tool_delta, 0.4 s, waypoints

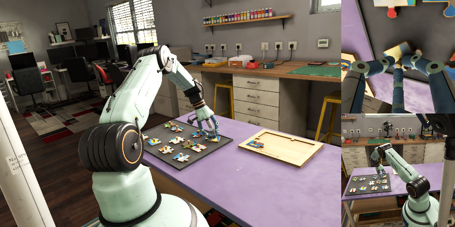R 141 524 1081, 31 93 -20, -8 24 97, 14, tips 0 -15 146, 13 8 146, -13 8 146. Base. Camera 1379, -4 34 94, 99 13 0

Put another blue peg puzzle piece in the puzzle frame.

R500500500500500500486t500504500i497497499m505496499 B500500500
